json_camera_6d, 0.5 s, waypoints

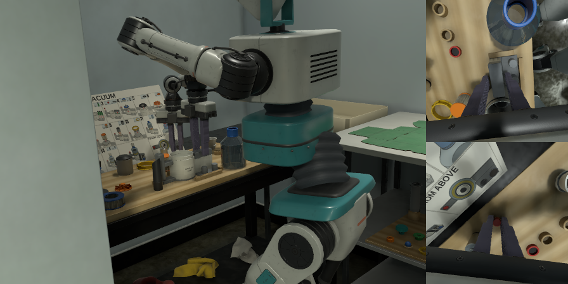R -133 39 1753, 6 96 26, 99 -1 -17, 17. L -41 27 1551, 5 96 26, 65 16 -74, 35. Base. Camera 512, -6 -97 -25
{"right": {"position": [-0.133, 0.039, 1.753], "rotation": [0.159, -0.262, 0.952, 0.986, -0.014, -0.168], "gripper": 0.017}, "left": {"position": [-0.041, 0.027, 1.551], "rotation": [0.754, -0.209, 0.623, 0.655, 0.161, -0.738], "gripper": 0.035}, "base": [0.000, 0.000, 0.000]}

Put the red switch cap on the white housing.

{"right": {"position": [-0.135, 0.021, 1.747], "rotation": [0.159, -0.262, 0.952, 0.986, -0.014, -0.168], "gripper": 0.000}, "left": {"position": [-0.058, -0.010, 1.525], "rotation": [0.713, -0.219, 0.666, 0.699, 0.149, -0.699], "gripper": 0.035}, "base": [0.000, 0.000, 0.000]}
